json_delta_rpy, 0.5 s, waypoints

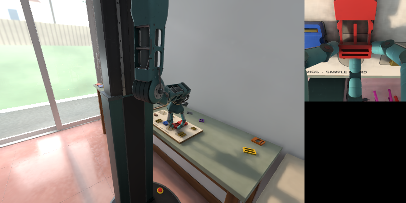R -38 240 34, 0 -8 -100, 86 -50 4, 33, tips 0 -34 152, 30 17 152, -5 3 151. Base. Camera 458 -289 463, -74 56 -36, 60 80 0

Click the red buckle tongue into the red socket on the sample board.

{"arm": {"position": {"x": 0.0, "y": 18.3, "z": -6.6}, "rotation": {"roll": 6.2, "pitch": 0.8, "yaw": -0.3}, "grip": 0.12, "thumb": {"thumb_x": 0.0, "thumb_y": 9.4, "thumb_z": -2.7}, "index": {"index_x": -11.0, "index_y": -9.0, "index_z": -4.0}, "middle": {"middle_x": 5.3, "middle_y": -4.1, "middle_z": -3.4}}, "base": {"forward": 0.1, "left": 0.0, "turn_left": 0.1}}
